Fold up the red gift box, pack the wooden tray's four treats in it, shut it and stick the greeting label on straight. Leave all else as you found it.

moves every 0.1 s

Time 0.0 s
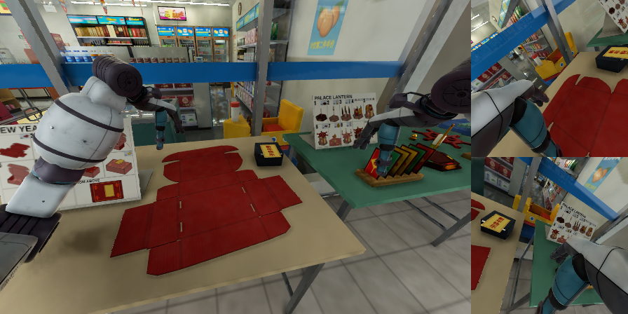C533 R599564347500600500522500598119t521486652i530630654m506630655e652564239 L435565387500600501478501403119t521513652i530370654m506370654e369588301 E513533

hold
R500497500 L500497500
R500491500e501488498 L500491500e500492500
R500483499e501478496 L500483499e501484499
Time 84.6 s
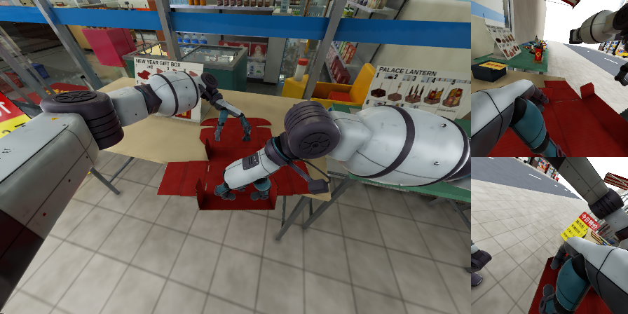C548 R503600299501600500400501501023t524528634i525589635m509555593e639562286 L495612380500577436400500501106t523508653i528372654m505391654e412553325 E500548

Lt499505499i502498499m500479500
Lt499503499
Li500497499
Ri500500501
Rt501497505i499505508m499500507
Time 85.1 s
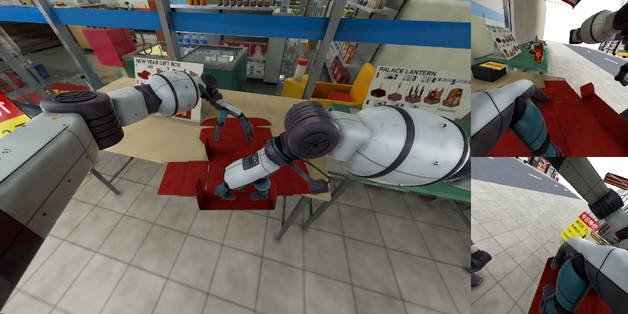C548 R503600299501600500400501501023t524528634i525589635m509555593e639562286 L495612380500577436400500501119t522514652i530370653m506370654e412553325 E500548

Rt500485515i500519517m498506528
Rt500472519i502532517m497536553
Rt500468512i505531508m499564550
Rt498474503i502513502m502566530
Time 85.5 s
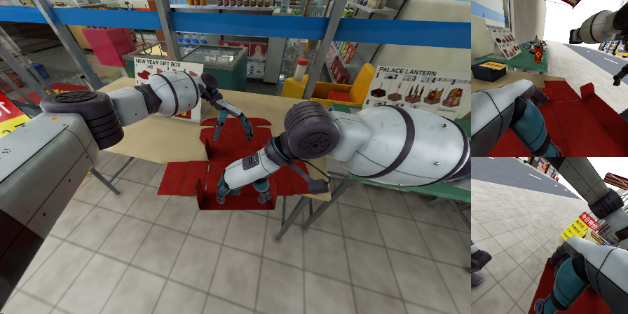C548 R503600299501600500400501501070t524506652i526619654m508573638e639562286 L495612380500577436400500501119t522514652i530370653m506370654e412553325 E500548

Rt497486499i503506500m499535507
Ri502503500m499517500
hold
hold
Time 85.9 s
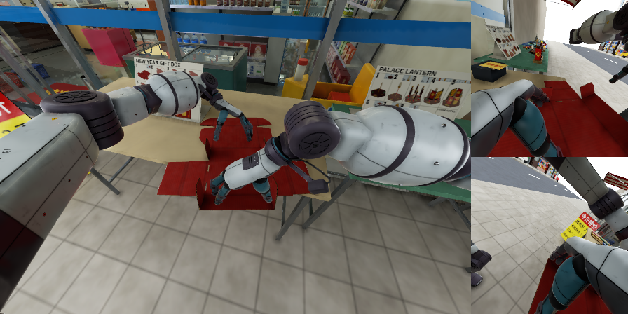C548 R503600299501600500400501501119t522487652i530628654m506627655e639562286 L495612380500577436400500501119t522514652i530370653m506370654e412553325 E500548

hold
hold
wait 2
R498509495t500507501i500493501m500498500 L500507500t500491501i500507501m500504500
R497519490t500511501i500490501m500494499 L501513501t500488501i500511501m500507500
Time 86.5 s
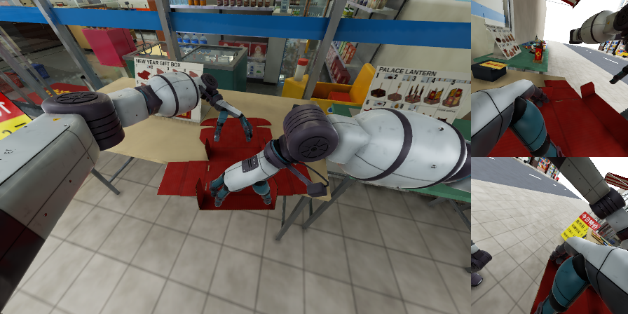C548 R502602297501600500400501501115t522491653i530625654m506629655e638563286 L495614380500577436400500501114t522509652i530375654m506373654e412553325 E500548

R496524489t500512501i500488501m500491500 L501517501t500490501i500512501m500510500
R496523490t500506500i500494500m500490500 L501515501t500493500i500506500m500510500
R496524490t500506500i500495500m500494500 L501515500500499501500t499495500i500506500m500506500
R497524491500499501500i500497500m500495500 L501515500m500506500
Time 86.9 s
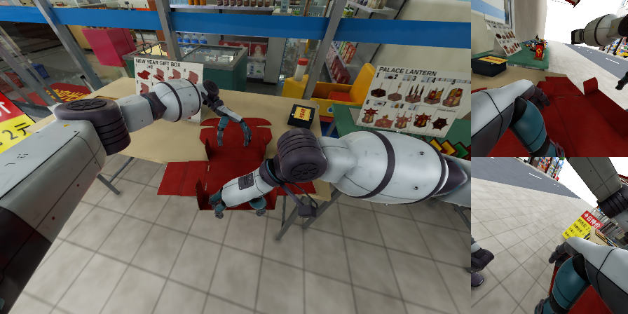C548 R500613293501600500400501501095t522501653i530615655m506618654e638570284 L495621380500577436400499500094t521499653i530386654m506383654e414557325 E500548

R498524494t500502500i500499500m500499500 L501516500t500494501i500504501m500502501e505506500
R498525497t500506500i500497500m500498500 L502515500t500499500i500501500m500503500e505505500
R499526499t499500500i500499500m500497500 L501514500m500501500e505506500
R500526500t500499500 L500514500t500502500e504507500
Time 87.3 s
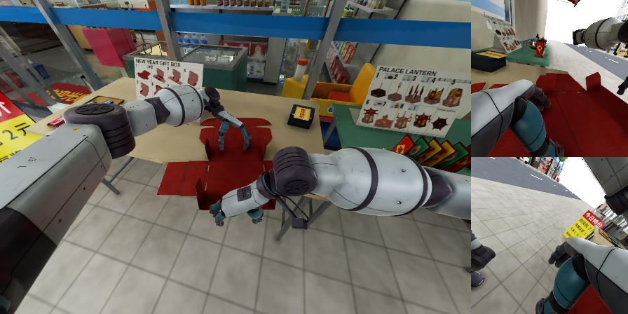C548 R500624292500600499400500500089t521504653i530613655m506615654e637576281 L496627380500577436400500500090t521497653i530388655m507387654e416560325 E500548

R500525502m500498500e501509495 L500512500i500499500e504506500
R500524504t500499500e500507496 L499513499m498500501
R500514510 L499512499
R500504515
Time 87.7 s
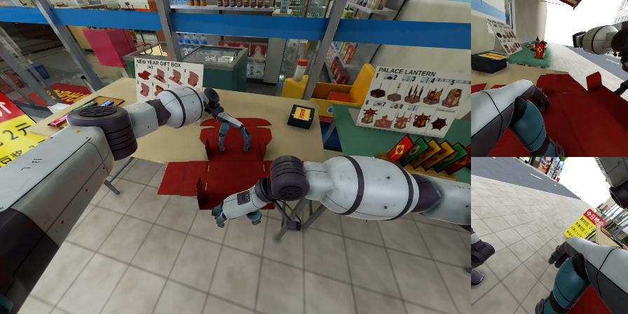C548 R500631295500600500400500500090t521503653i530613655m506614654e637579280 L496628381502577436400503500090t521498653i530387655m509388653e417562326 E500548

R500493516
R500487515 Lm496498503
R500484516 Lm495498503
R500485519m498499500
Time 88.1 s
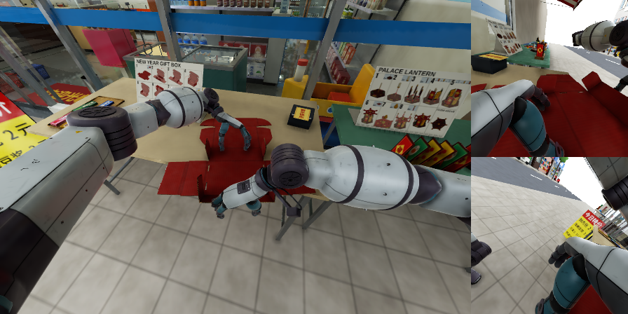C548 R500626301499600500400499499090t521503653i530613655m507614654e637576283 L496628381503577436400503499090t521498653i530387655m509388654e417562326 E500548

R500486521
R500488523500501500500m497499500 Lm494497502
R500490523
R500494521 Lm493497502
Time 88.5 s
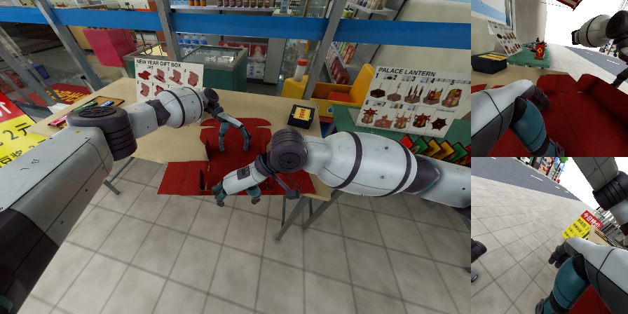C548 R499621309499600501400499499090t521503653i530613655m506613654e635574286 L496627381503577436400504500090t521498653i530387655m508388654e417562326 E500548

R501497518 Lm493496502
R501498514m498500501 Lm492496502
Lm492496502
Lm491496502
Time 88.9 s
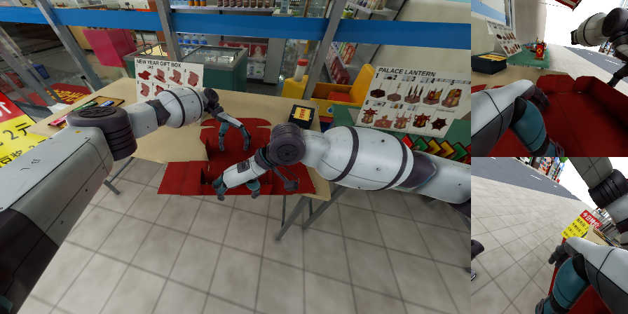C548 R500620312499600501400499499090t521503653i530613655m505614655e635573287 L496627381503577436400504500090t521498653i530387655m507388654e417562326 E500548

R501501504
hold
R500499504 Lm492495502
R500490503m499499499e500491504
R500479504
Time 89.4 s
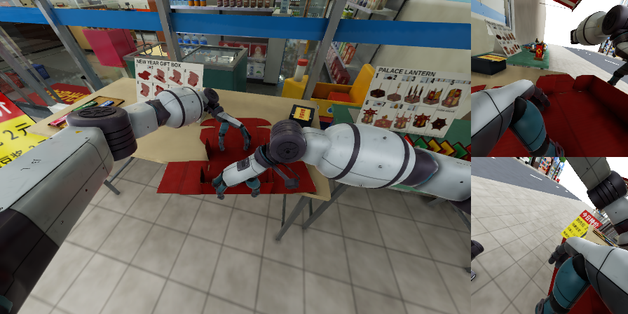C548 R500617313499600501400499499090t521503653i530613655m505613655e635572288 L496627381503577436400504500090t521498653i530387655m506388655e417562326 E500548

R500471506 Lm492494501
R500468510
R500466517 Lm492494501
R500463524m500500501
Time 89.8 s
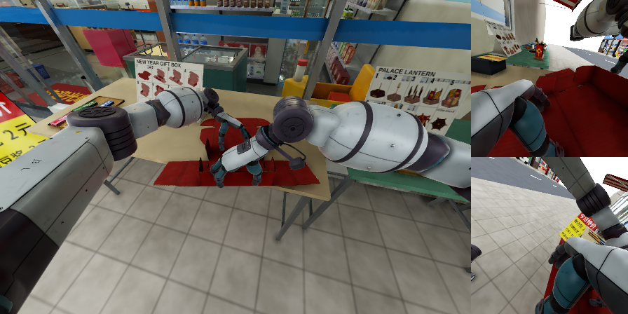C548 R500605316499600501400500499090t521503653i530613655m505613654e634566291 L496627381503577436400504500090t521498653i530387655m506388654e417562326 E500548

R500464529m501500500e493480514 Lm492493501
R500466533
R500469537
R500473540m499500500 L500513500
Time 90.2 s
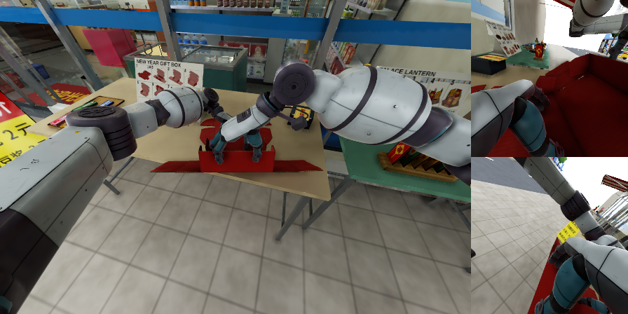C548 R499588330499600500400499499090t521503653i530613655m507613654e630558297 L496627381503577436400504500090t521498653i530387655m506387654e417562326 E500548

R501477545m498501500 Lm491493502
R501481548e485488515
R501487549
R500495548
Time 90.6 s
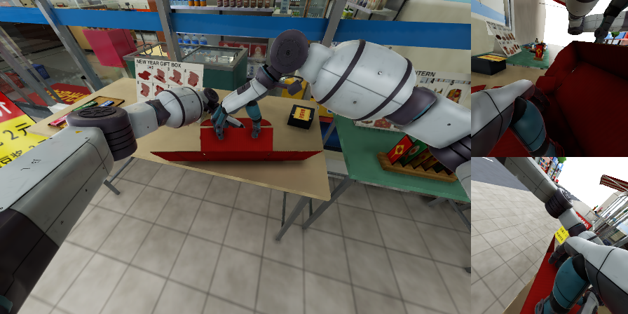C548 R500581350499600500400499499090t521503653i530613655m506613654e624554304 L496627381503577436400504500090t521498653i530387655m506387655e417562326 E500548

R500501546
R501505543
R500508535e488498509
R500510526 Lm492492501
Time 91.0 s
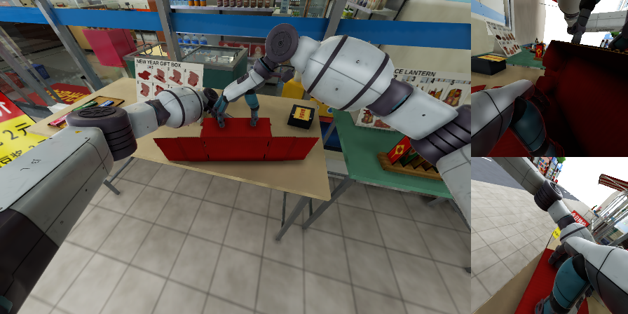C548 R499581365499600500400499499090t521503653i530613655m505613654e617554309 L496627381503577436400504501090t521498653i530387655m506387655e417562326 E500548

R501510519m500500501
R501511515
R501511511
R500511507
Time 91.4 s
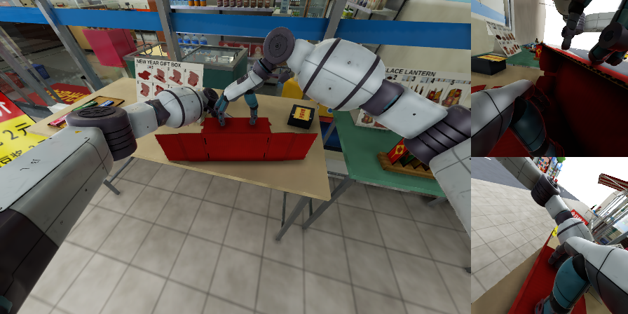C548 R500584370499600501400499500090t521503653i530613655m505614655e614555310 L496627381503577436400504500091t521498653i530387655m506387655e417562326 E500548

R500512504
R501513501
R501514500m501500500
R501516500 L501512500
